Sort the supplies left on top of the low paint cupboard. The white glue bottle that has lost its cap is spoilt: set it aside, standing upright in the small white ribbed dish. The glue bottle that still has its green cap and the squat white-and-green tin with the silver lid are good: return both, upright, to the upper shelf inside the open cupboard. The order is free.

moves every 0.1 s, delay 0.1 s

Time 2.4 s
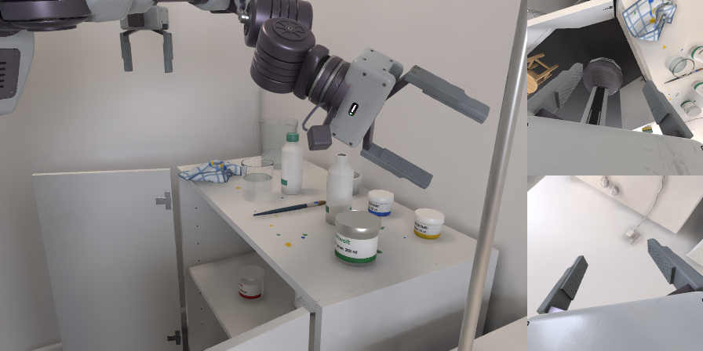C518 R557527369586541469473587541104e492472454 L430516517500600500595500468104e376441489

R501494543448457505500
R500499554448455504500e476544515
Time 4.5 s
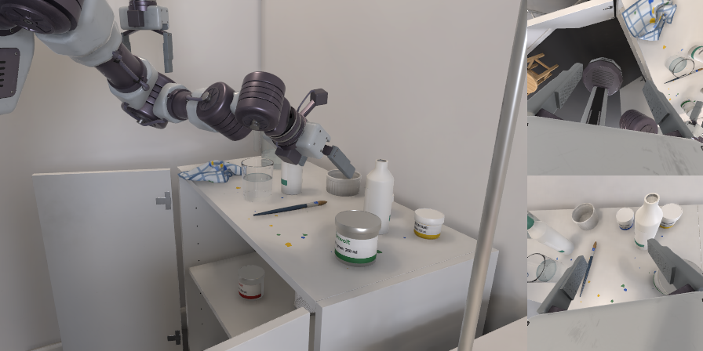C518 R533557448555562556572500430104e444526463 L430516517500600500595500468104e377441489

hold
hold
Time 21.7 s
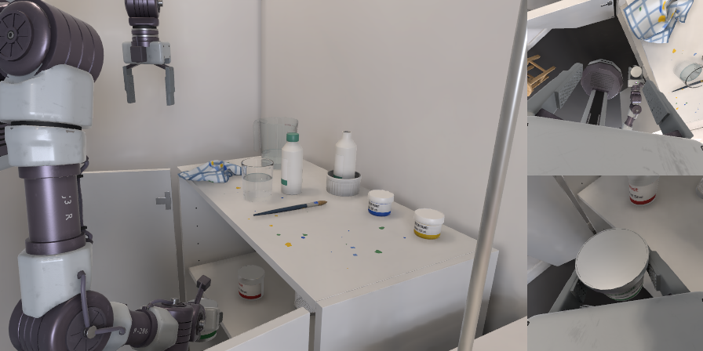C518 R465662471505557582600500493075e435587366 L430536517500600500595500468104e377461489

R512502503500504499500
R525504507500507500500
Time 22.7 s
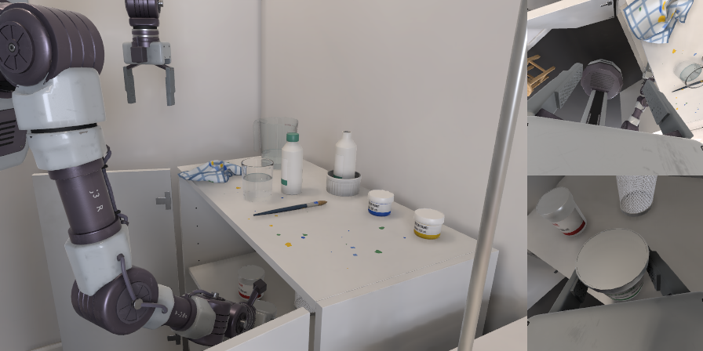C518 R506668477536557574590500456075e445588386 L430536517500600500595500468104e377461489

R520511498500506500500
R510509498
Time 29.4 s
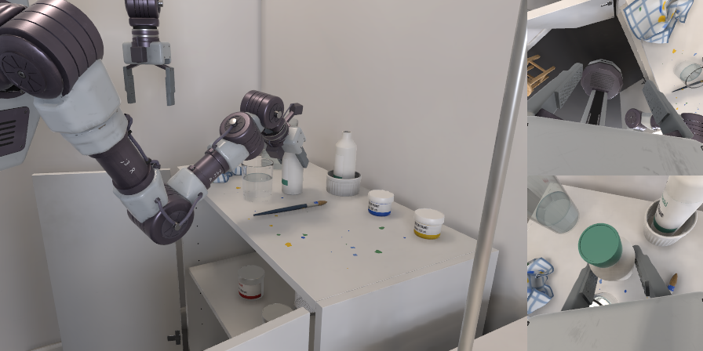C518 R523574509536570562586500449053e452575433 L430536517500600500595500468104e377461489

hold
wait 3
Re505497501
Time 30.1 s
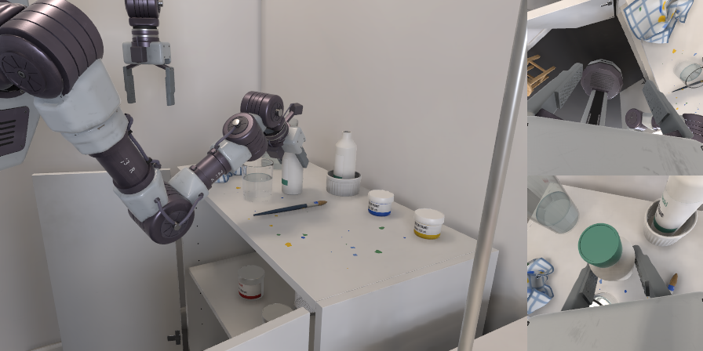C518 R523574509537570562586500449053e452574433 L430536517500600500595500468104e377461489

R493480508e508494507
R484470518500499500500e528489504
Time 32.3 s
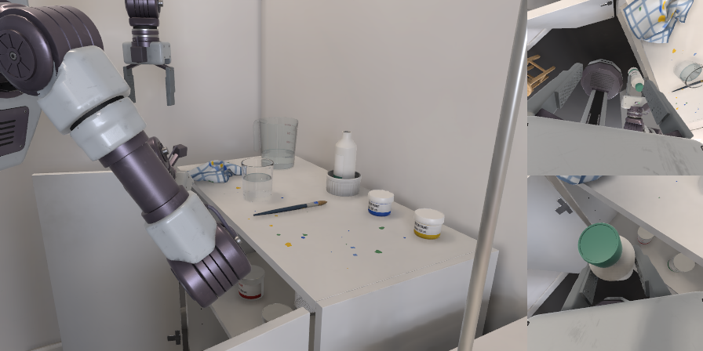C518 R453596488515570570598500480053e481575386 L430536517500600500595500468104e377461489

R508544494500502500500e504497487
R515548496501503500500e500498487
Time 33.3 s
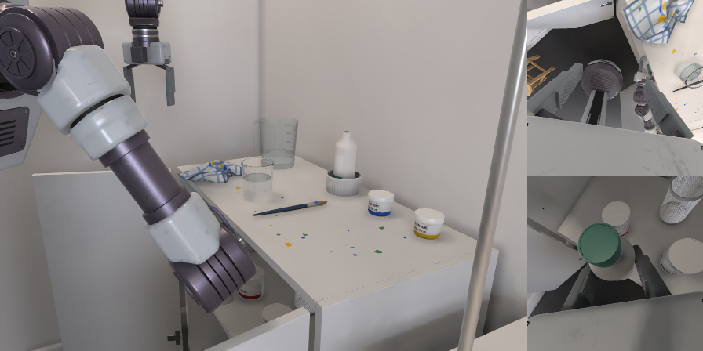C518 R480644489526570566593500463053e483574382 L430536517500600500595500468104e377461489

R535529507500507499500e493505521
R522528505500505500500e491505520
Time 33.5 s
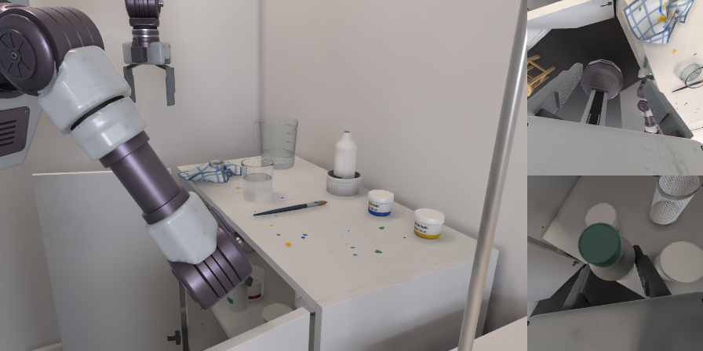C518 R489650491531570565591500458053e481575385 L430536517500600500595500468104e377461489

R511518503e493504515
R504507501
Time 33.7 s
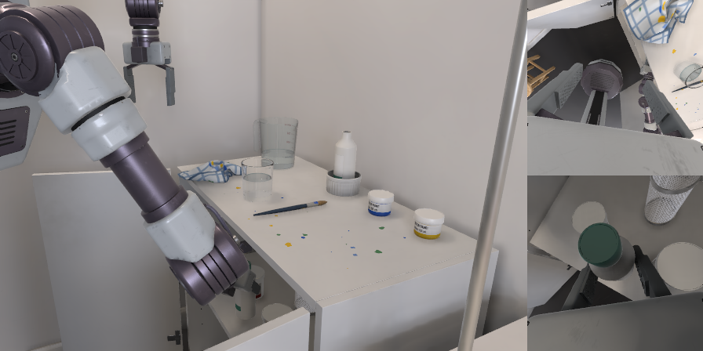C518 R493657492532570564589500455053e480576388 L430536517500600500595500468104e377461489

hold
hold
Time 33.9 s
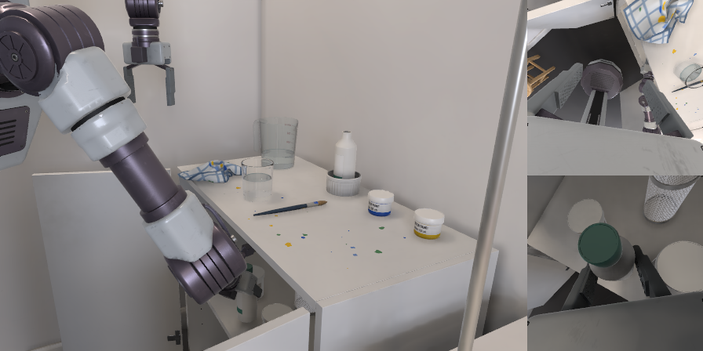C518 R493658492532570564589500455053e479576390 L430536517500600500595500468104e377461489

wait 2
R499497501
hold
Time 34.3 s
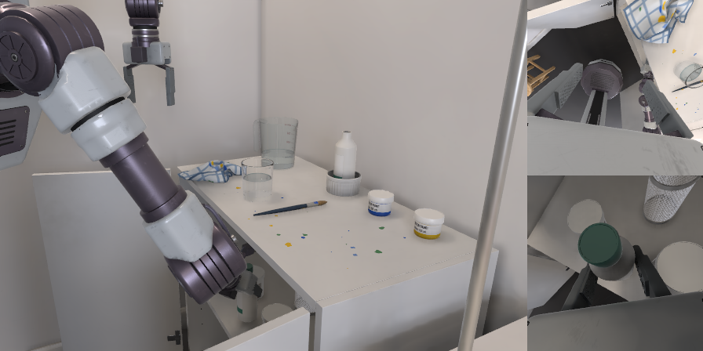C518 R493657492532570564589500455053e479576390 L430536517500600500595500468104e377461489

R499497500
hold
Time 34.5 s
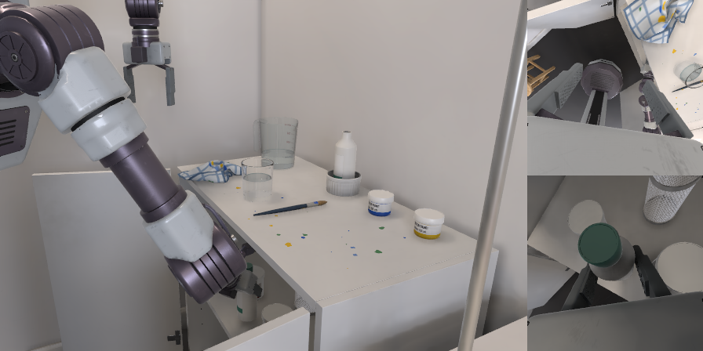C518 R493657492532570564589500455053e479576390 L430536517500600500595500468104e377461489

R500498499
hold
R500500500
R499506500
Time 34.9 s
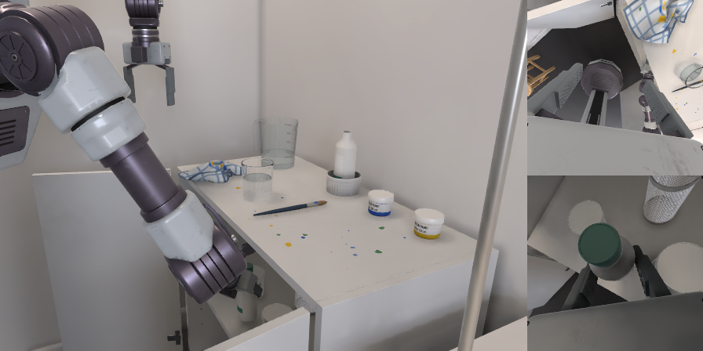C518 R493657492532570564589500455053e479576390 L430536517500600500595500468104e377461489

R499510500501501499500
R499510500
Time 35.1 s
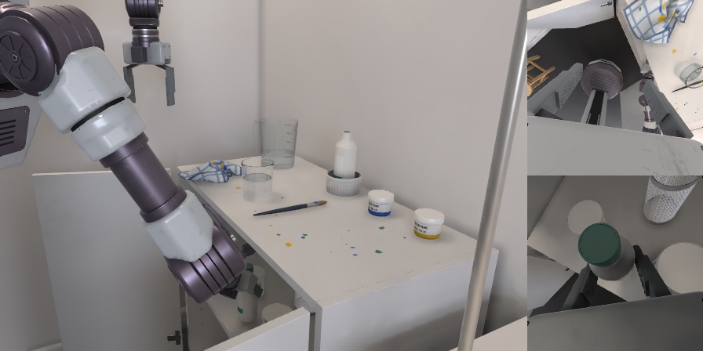C518 R493658492532570564589500455053e478577391 L430536517500600500595500468104e377461489

R499506500
R499501499500500500500
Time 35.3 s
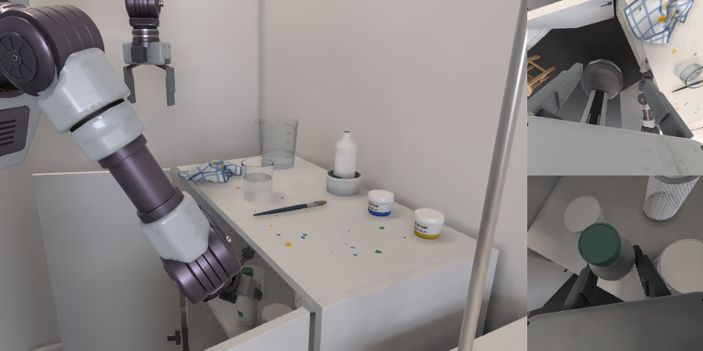C518 R493661493533569564589500454053e476578392 L430536517500600500595500468104e377461489

R499501498500500500533
hold
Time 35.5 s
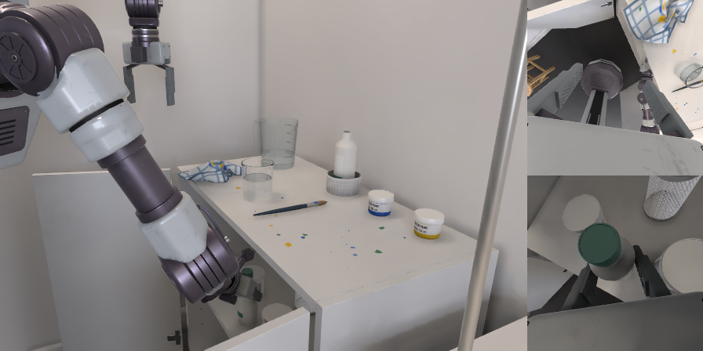C518 R493661493533569564589500454053e476578392 L430536517500600500595500468104e377461489

hold
hold
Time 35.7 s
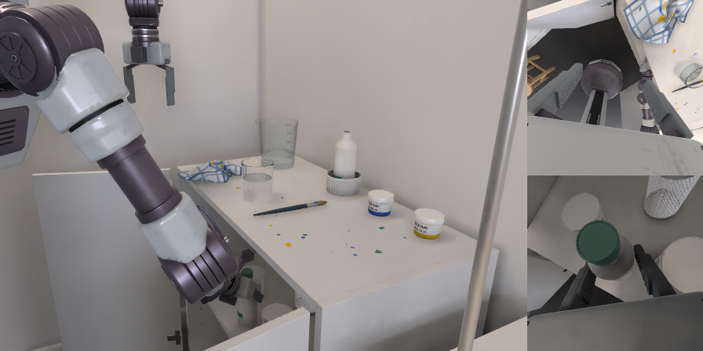C518 R493662492533569564589500454063e476578392 L430536517500600500595500468104e377461489

hold
hold
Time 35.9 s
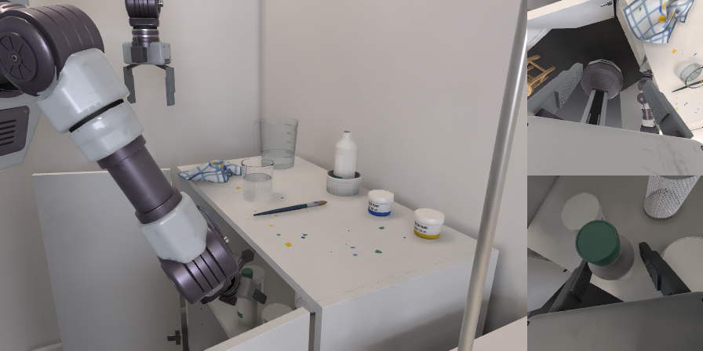C518 R493662493533569564589500454081e476578392 L430536517500600500595500468104e377461489

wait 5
R499499499
hold
hold
hold
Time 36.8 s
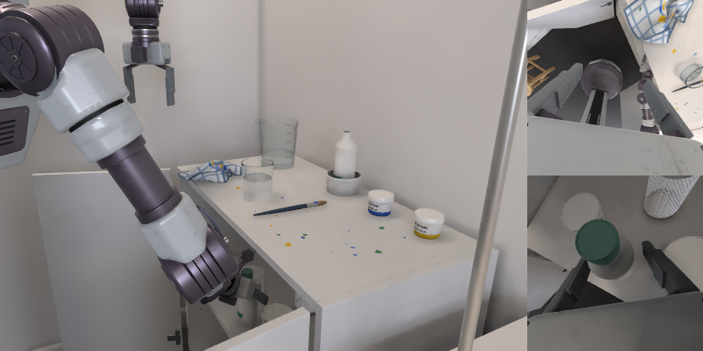C518 R493662492533569564589500454086e476578392 L430536517500600500595500468104e377461489

R495489493500502500500
R491477485500504500500
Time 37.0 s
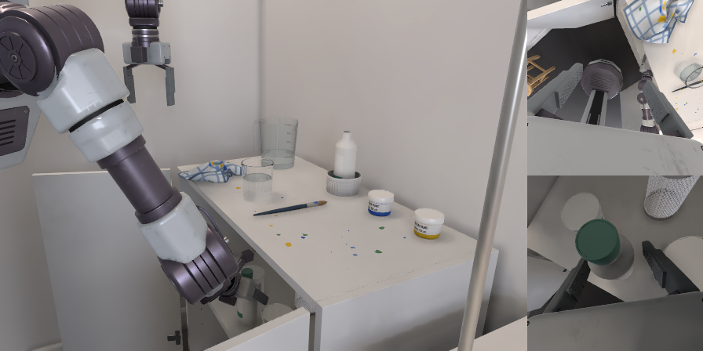C518 R493662492533569564589500454086e476578392 L430536517500600500595500468104e377461489

R486465480500508500500
R483457479500513500500e501500480
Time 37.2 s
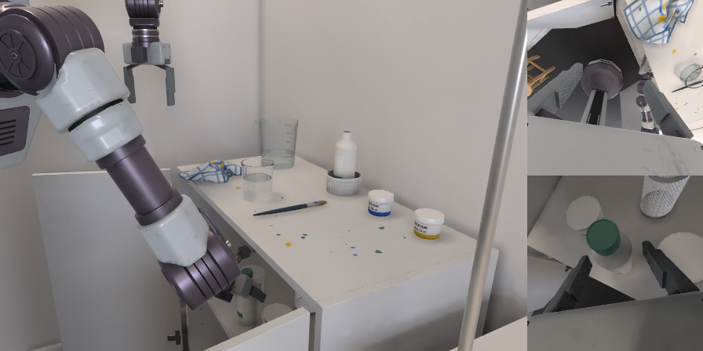C518 R491656488536569563587500451086e477578388 L430536517500600500595500468104e377461489

R480451478500516500500e496502488
R480452478500517499500e488506499
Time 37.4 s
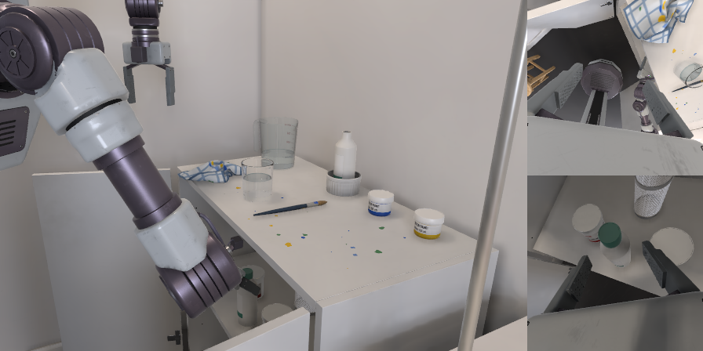C518 R487647484541570559582500442086e477577383 L430536517500600500595500468104e377461489

R480455479501517499500e473514508
R480460480500516500500e455522516
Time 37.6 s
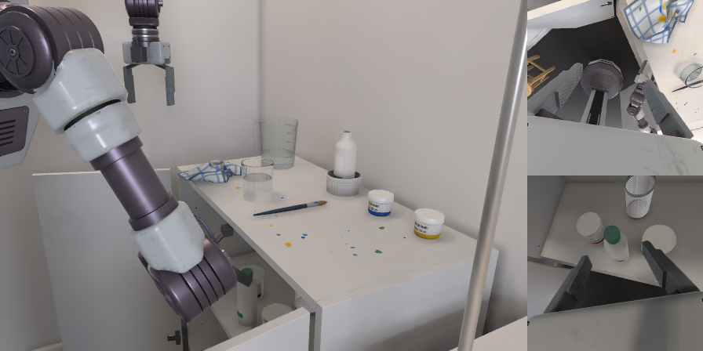C518 R483637480548569554575500433086e476578382 L430536517500600500595500468104e377461489

R479466482500514500500e427528512
R481473482500513499500e402526503
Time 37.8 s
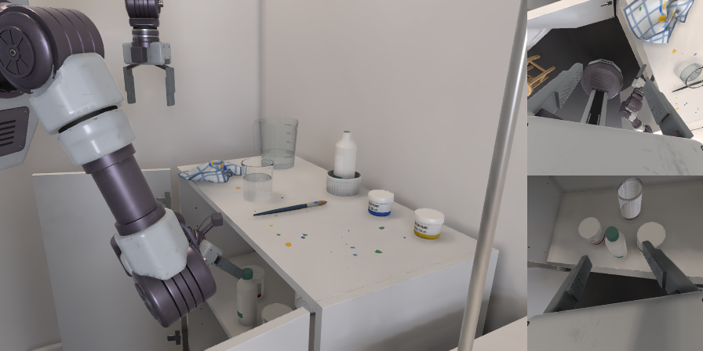C518 R480629476552570549568501426086e468582384 L430536517500600500595500468104e377461489

R484479479499512499500e394517500
R487485479498510498500e408505500
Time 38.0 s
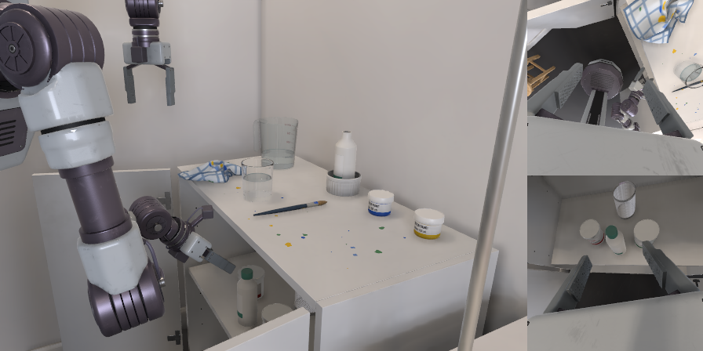C518 R476624473556570545562502421086e450588384 L430536517500600500595500468104e377461489

R491502485499503498500e444499489
R495518492500497498500e478497478
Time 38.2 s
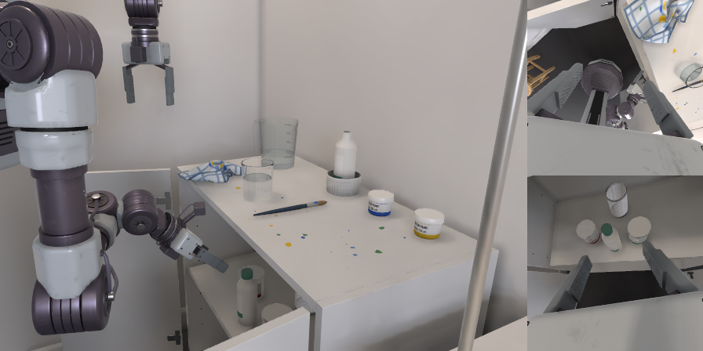C518 R473622469558570541557500418086e431589384 L429536517500600500595500468104e377461488

R498517495e495498482
R498507498500498500500
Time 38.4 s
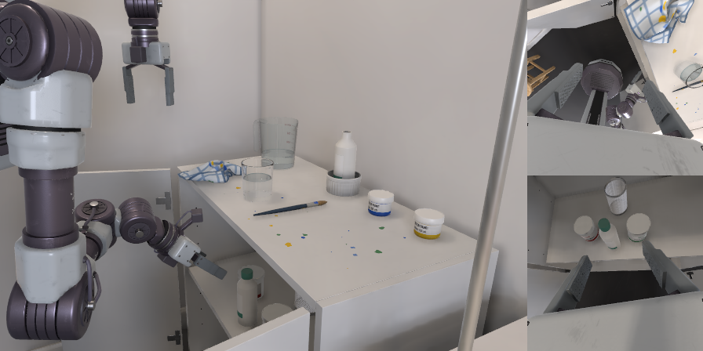C518 R472627468558570543560500420086e425589380 L430536517500600500595500468104e377461488

hold
hold
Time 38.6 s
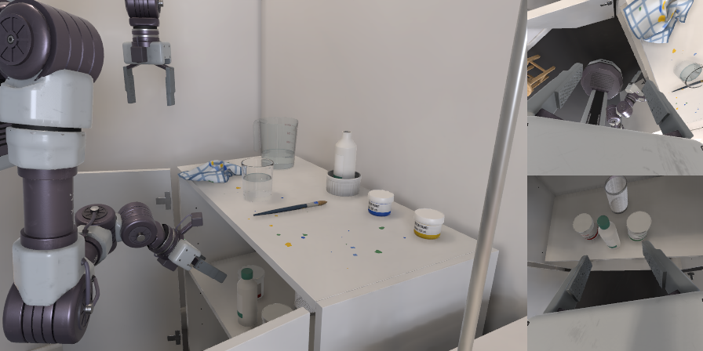C518 R472627468557570543560500420086e425588378 L430536517500600500595500468104e377461489

hold
R500499499
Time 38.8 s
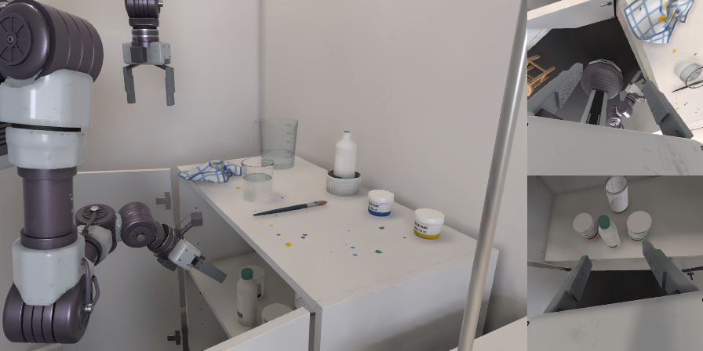C518 R472627468557570543560500420086e425588378 L430536517500600500595500468104e377461489

hold
hold
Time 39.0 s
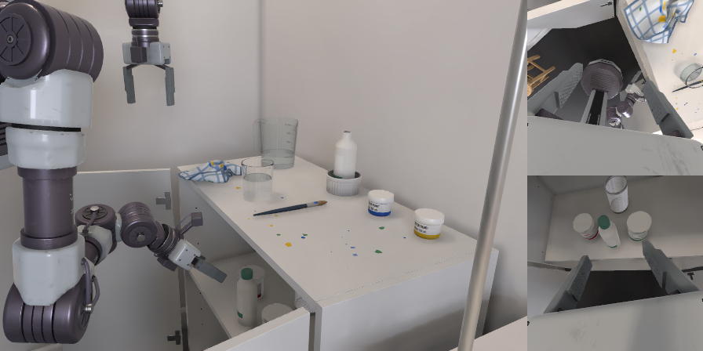C518 R472627468557570543560500420086e425588378 L430536517500600500595500468104e377461489

hold
hold
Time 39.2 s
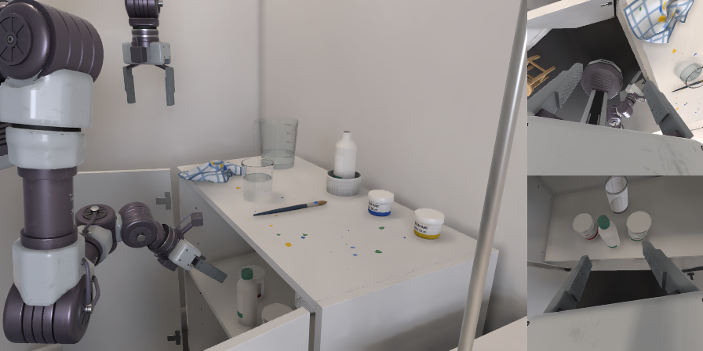C518 R472627468557570543560500420086e425588377 L430536517500600500595500468104e377461489

hold
hold
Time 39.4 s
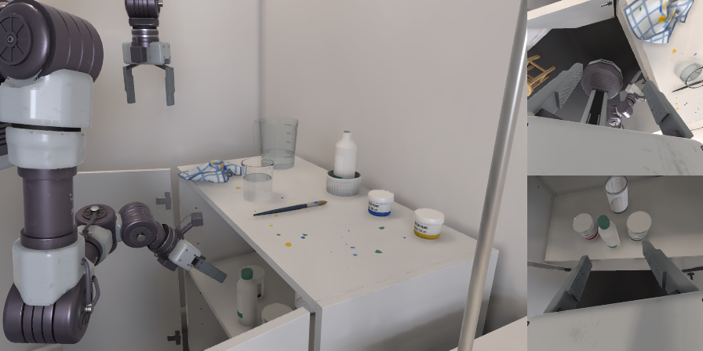C518 R472627468557570543560500420086e425588377 L430536517500600500595500468104e377461489

hold
hold
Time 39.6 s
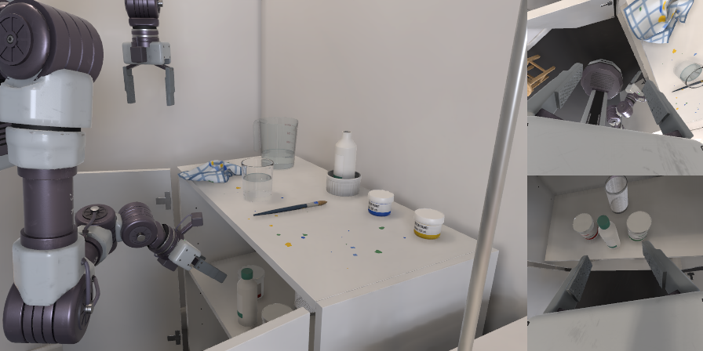C518 R472627468557570543560500420086e425588377 L430536517500600500595500468104e377461489

hold
hold
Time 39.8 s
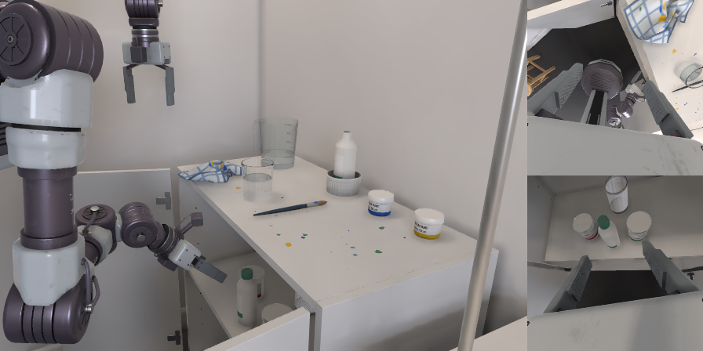C518 R472627468557570543560500420086e425588377 L430536517500600500595500468104e377461489

done
